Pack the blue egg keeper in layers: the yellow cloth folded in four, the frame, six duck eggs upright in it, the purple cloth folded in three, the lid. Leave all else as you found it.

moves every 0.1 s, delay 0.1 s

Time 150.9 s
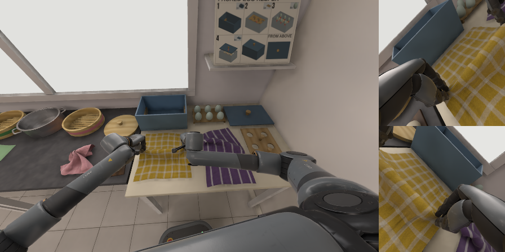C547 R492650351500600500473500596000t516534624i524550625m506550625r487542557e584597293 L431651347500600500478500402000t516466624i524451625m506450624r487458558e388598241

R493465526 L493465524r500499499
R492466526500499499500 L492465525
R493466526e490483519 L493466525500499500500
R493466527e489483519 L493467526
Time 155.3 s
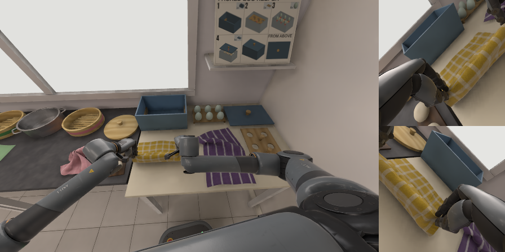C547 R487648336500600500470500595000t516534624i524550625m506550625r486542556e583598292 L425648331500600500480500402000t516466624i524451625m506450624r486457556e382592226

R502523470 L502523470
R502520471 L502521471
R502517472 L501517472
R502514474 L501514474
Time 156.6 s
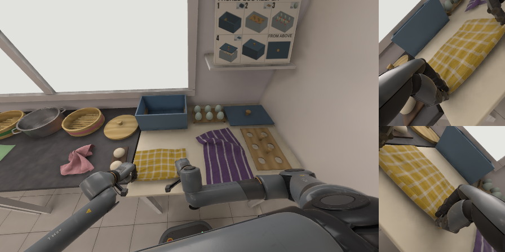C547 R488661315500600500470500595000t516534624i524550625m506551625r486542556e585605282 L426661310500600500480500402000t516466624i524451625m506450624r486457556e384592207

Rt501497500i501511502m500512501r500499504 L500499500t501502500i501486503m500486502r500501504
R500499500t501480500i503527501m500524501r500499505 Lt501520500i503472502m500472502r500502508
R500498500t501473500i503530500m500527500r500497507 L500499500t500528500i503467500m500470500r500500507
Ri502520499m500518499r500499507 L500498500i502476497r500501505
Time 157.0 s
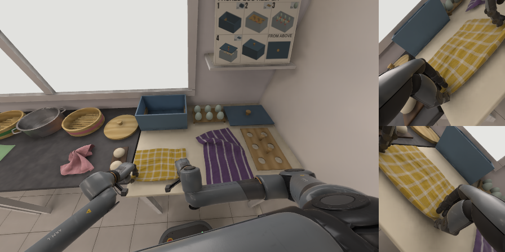C547 R488661315500600500470500595037t517519624i526573626m506572626r487541562e585605282 L426661310500600500481500402038t517481624i526428627m506426626r487459563e384592207

R500498500i501512498m500513499 Lt500511499m500489499r500501503
R498493503i501506499 L501495500
R494484507 L503488501500498500500i500498500
R489475514500497500500 L508486503500496500500
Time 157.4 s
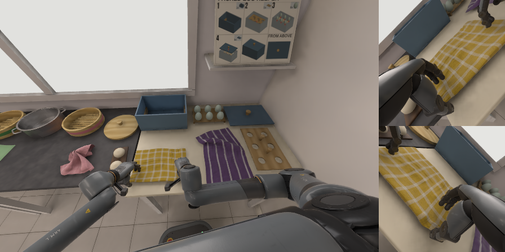C547 R487657316500600500470500595060t517508624i527585624m506584625r487541567e584605283 L427658310500600500482500402060t517492623i527416625m506415625r487460566e384592207

R486468521500492500500e493488522 L514489504500493500500
R488471525500488500500e497482524 L518495505500491500500
R493483525500484500500e503480520 L522499507500489500500e519525508
R496493523500482500500 L525502508500487501500e524528511
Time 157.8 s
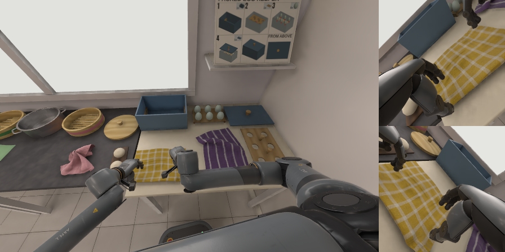C547 R482647326500600500454500589060t517508624i527585624m506585625r487541567e583598292 L434656312500600500495500400061t517492623i527415625m506415625r487460566e390600209

R499498521500481500500 L527503508500486501500
R500500520500481500500 L527502508500485500500
R500501519500481500500 L527501508500485500500
R500501520500481501500 L527500510500486500500
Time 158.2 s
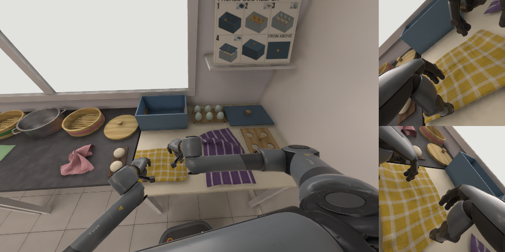C547 R481646335501600500431500572060t517508624i527585624m506585625r487541567e586590298 L446657316500600500517500401061t517492623i527415625m506415625r487460566e403612214

R501501521500481500500 L526498511500486500500
R502499521499481500500 L526495512500486500500
R503498522499481500500 L525493513500486500500
R504497523500481500500 L525491514500486500500
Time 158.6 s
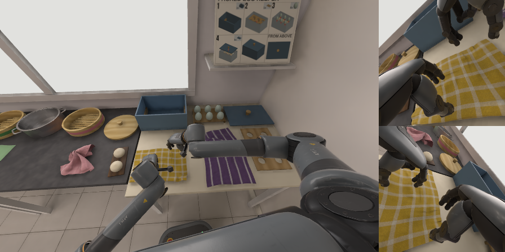C547 R482646344500600500413500550060t517508624i527585624m506585625r487541567e586581304 L457655321500600500537500407061t517492623i527415625m506415625r487460566e417619223

R504496523500481500500 L524490515500485500500e530509528
R506495524499481500500 L523488516500485500500e529506530
R507494525499481500500 L522485517500486501500e523501535
R507493525499481500500 L522483517500486500500e521497537
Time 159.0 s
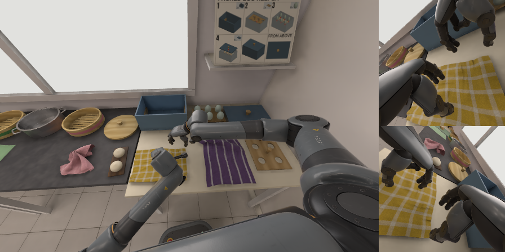C547 R484643355500600500403500524060t517508624i527585624m506585625r487541567e583569311 L467649327500600500557500418061t517492623i527415625m506415625r487460566e429622236

R506493524500481500500 L522482518500486500500e526496535
R506492524500481500500 L521483518500486500500e530495530
R507492524499481500500 L519484517500487500500
R506493521499483500500 L517486514500489500500
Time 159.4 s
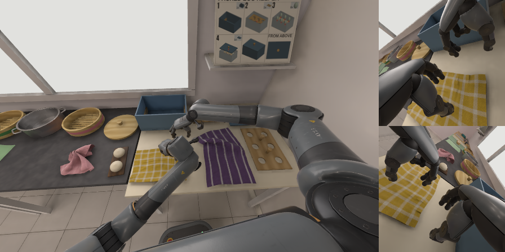C547 R487640365500600500400500497060t517508624i527585624m506585625r487541567e576567315 L476642335500600500573500431061t517492623i527415625m506415625r487460566e441619249

R504495516500486500500 L514488511500491500500e518492520
R502496510500491500500 L509492507500494500500e508493516
L504496503
hold
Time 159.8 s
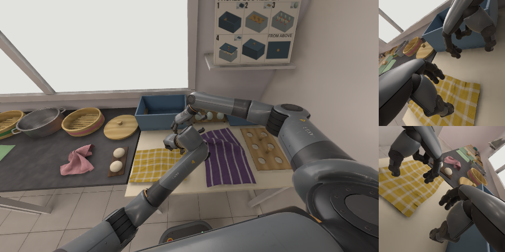C547 R488638370500600500401500483060t517508624i527585624m506585625r487541567e571567316 L480639338500600500579500439061t517492623i527415625m506415625r487460566e445617255

hold
hold
B500500502
B500500507
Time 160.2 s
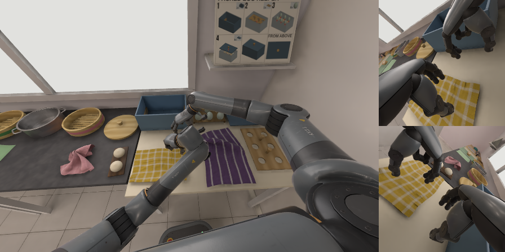C547 R488638370500600500401500483060t517508624i527585624m506585625r487541567e571567317 L480639338500600500579500438061t517492623i527415625m506415625r487460566e446617255

R500500500 B500500517
B500500527
R498500500 L498500500 B500500537
B500500544
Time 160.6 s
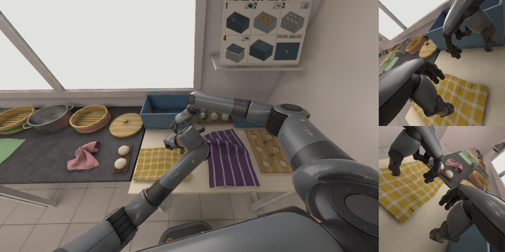C547 R488638370500600500401500483060t517508624i527585624m506585625r487541567e571567317 L480639338500600500579500438061t517492623i527415625m506415625r487460566e445617255

B500500551
B500500557
R499499499 L499500499 B500500563
R499500499500499500500 B500500569
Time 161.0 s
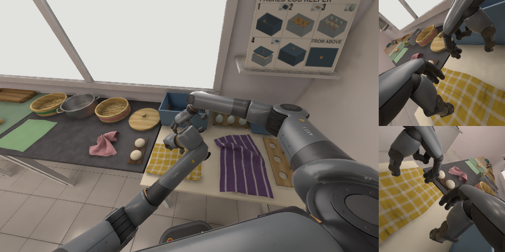C547 R488638370500600500401500483060t517508624i527585624m506585625r487541567e570567317 L480639338500600500579500438061t517492623i527415625m506415625r487460566e445617255

B500500575
R499500500 B500500579
B500500581
B500500583
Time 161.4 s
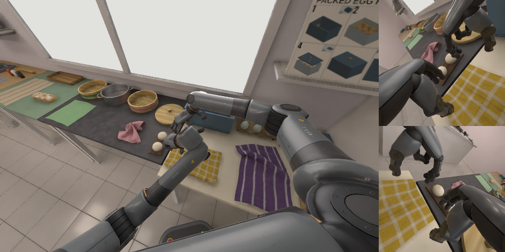C547 R488639370500600500402500482060t517508624i527585624m506585625r487541567e570568317 L480639338500600500579500438061t517492623i527415625m506415625r487460566e445617255

B500500584
B500500584
B500500583
B500500581
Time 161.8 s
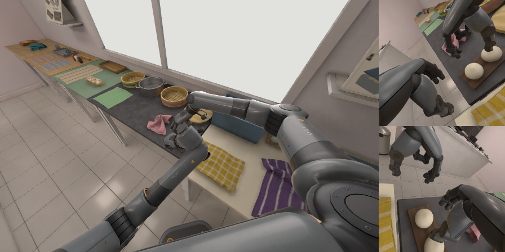C547 R488639370500600500402500482060t517508624i527585624m506585625r487541567e570568317 L480639338500600500579500438061t517492623i527415625m506415625r487460566e445617255

B500500578
B500500574
B500500569
B500500564
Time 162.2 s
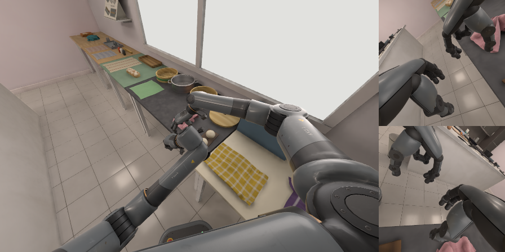C547 R488639370500600500402500482060t517508624i527585624m506585625r487541567e570568317 L480639338500600500579500438061t517492623i527415625m506415625r487460566e445617255

B500500557
B500500549
B500500541
L501499500 B500500533
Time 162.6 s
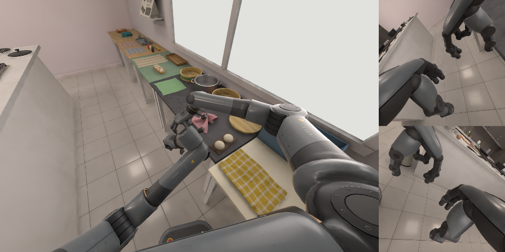C547 R488639370500600500402500482060t517508624i527585624m506585625r487541567e572568316 L480639338500600500579500438061t517492623i527415625m506415625r487460566e446617256

R502500500 B500500525
L501500500 B500500516
R502500500500501500500 L502500500 B500500507
B494500502
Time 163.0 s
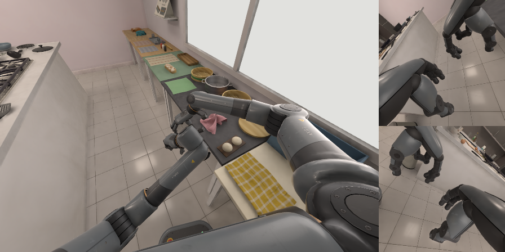C547 R488639370500600500401500483060t517508624i527585624m506585625r487541567e571568317 L480639338500600500579500438061t517492623i527415625m506415625r487460566e446617255

B482500500
B467500499
B454500499
B445500499
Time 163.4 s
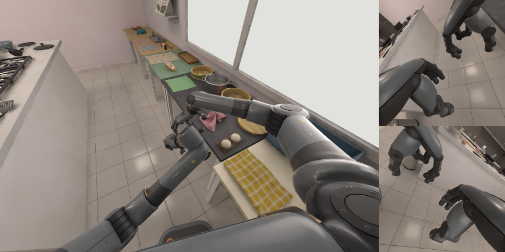C548 R489639369500600499401500483060t517508624i527585624m506585625r487541567e570567317 L480639338500600499579499438061t517492623i527415625m506415625r487460566e445617256

B441500500
B442500500
B447500500
B457500500
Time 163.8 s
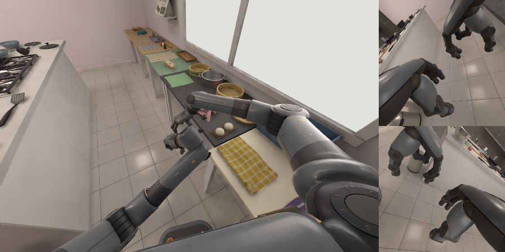C547 R488638370500600500401500483060t517508624i527585624m506585625r487541567e571568317 L480638339500600500579500438061t517492623i527415625m506415625r487460566e445617256

B469500501
R499501502 B483500501
B495500497
B501500489
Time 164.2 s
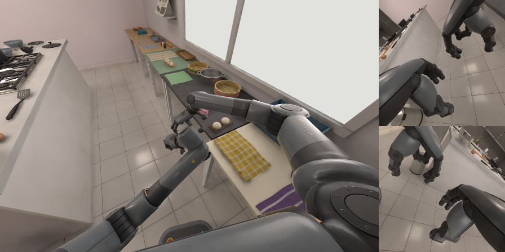C547 R488638371500600500401500483060t517508624i527585624m506585625r487541567e571568318 L480638339500600501579500438061t517492623i527415625m506415625r487460566e445617257

B502500477
R502500500 L501500500 B501500465
B500500454
B499500446
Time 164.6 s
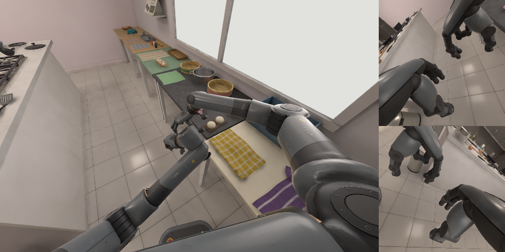C547 R489638370500600500401500483060t517508624i527585624m506585625r487541567e571567317 L480639338500600500579500438061t517492623i527415625m506415625r487460566e446617255

L502500500 B499500439
R501500500 B500500432
R501500500 B500500426
B500500422
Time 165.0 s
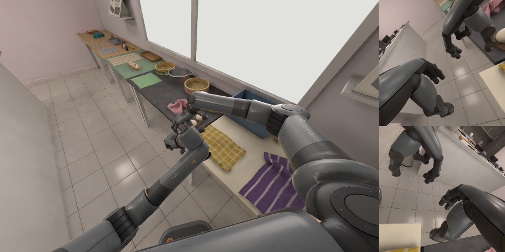C547 R489638370500600500401500483060t517508624i527585624m506585625r487541567e572567316 L481639338500600500579500438061t517492623i527415625m506415625r487460566e446617255

B500500420
B500500419
B500500420
B500500422
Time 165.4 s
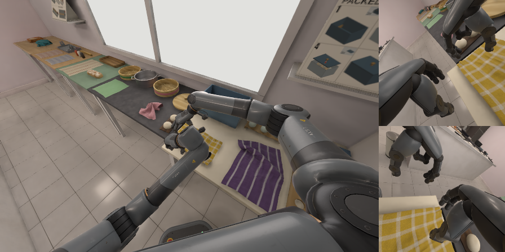C547 R489638370500600500401500483060t517508624i527585624m506585625r487541567e571567316 L480639338500600500579500438061t517492623i527415625m506415625r487460566e446617255

B500500426
B500500432
B500500440
B500500449
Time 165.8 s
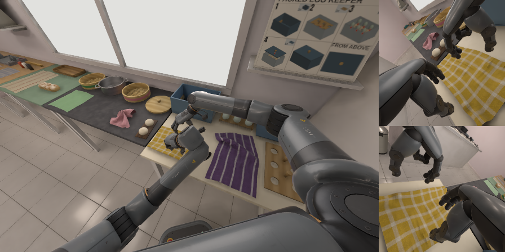C547 R489638370500600500401500483060t517508624i527585624m506585625r487541567e571567316 L480639338500600500579500438061t517492623i527415625m506415625r487460566e446617255

B500500458
R498500500 B500500468
L498500499 B500500478
B500500490
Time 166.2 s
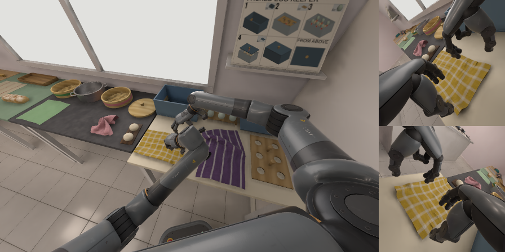C547 R489639370500600500401500483060t517508624i527585624m506585625r487541567e570568317 L480639338500600500579500438061t517492623i527415625m506415625r487460566e445617255

R498500499 L498500500
hold
hold
hold
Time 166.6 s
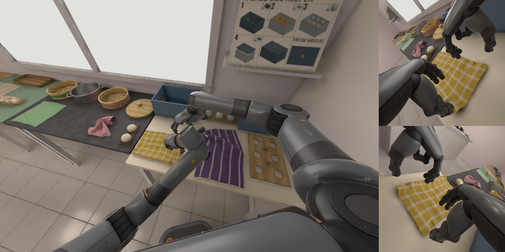C547 R488639370500600500401500483060t517508624i527585624m506585625r487541567e571568317 L480639338500600500579500438061t517492623i527415625m506415625r487460566e446617255

hold
R497509494500502502500 L498509493501502501500
R494520489500503503500 L496520487502503502500
R496530490 L497530489
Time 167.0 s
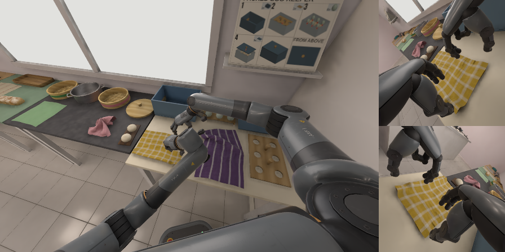C547 R487643368498600500401498485060t517508624i527585624m506585625r487541567e572570315 L479643336498600501577502436061t517492623i527415625m506415625r487460566e443618252

R498534496 L499535495501501501500
R500537500 L500538499
R500536500 L500536501
R500528500e489511498 L500527500
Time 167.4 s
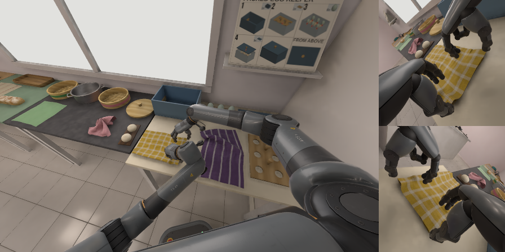C547 R487658367498600499401498486060t517508624i527585624m506585625r487541567e567578314 L479658335497600502577503436061t517492623i527415625m506415625r487460566e442620248

R500518500 L500518499
R500512500 L500513499
R500511499 L500511500e498500501
L500507500e497500502
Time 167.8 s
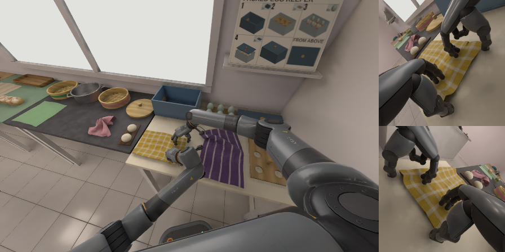C547 R486663368497600500401497486060t517508623i527585624m506584624r487541567e564580315 L479664336498600503577503436060t516491623i527415625m506415625r487460566e442620248

R502510499499500500500t500501500m500502501
L499507501
Rm500503501
R501509499
R501507499 Lt501501501
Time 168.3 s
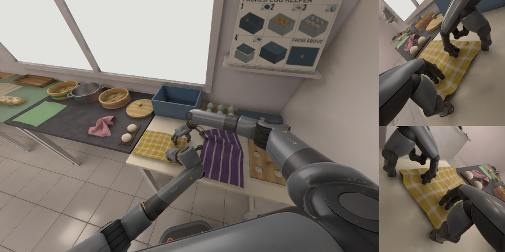C547 R486663368497600501401497486060t517508623i527585624m506584624r487541567e564580315 L479664336498600503577503436060t516491623i527415625m506414624r487460566e441620249

R501505499499500499500m500503502 L499505501499500500500
Rt500502501m500504502
Ri500501501 L500505500
Rt500501500
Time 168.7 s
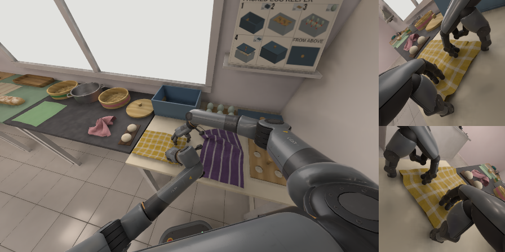C547 R486663368497600501401497486059t517509624i527585625m506584624r487541567e565580314 L479663335499600502576502436060t516492624i527415625m506415624r487460566e441620248

hold
Rt500499500m500504501
Rt500502500i500500499m500499501 Lt501499500i500503500m500503500
R500506500t500505500i500498499m500495500 L499505501t500497500i500505500m500505500
R498506499t500504500i500497500 L498505502
R498506499t500505500i500495500m500495500 L496505503i500505500m500505500
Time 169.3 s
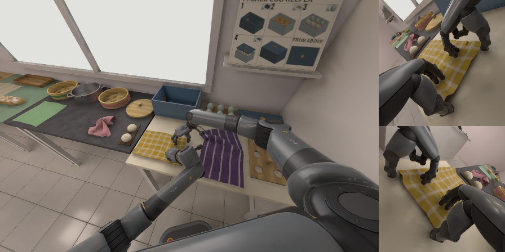C547 R486663368497600501401497486057t516509624i527584625m506582624r487541567e564580314 L479663336499600502576502436057t516491624i527418625m506417624r487460566e441620249

R498506499i500495500m500495500 L496505503i500505500m500505500
R498506499i500495500m500495500 L496505503i500505500m500505500
R497506500t501505500i500495500m500495500 L496505503t501500500i500505500m500505500
R497506500i500495500m500496501 L496505503i500505500m500504500
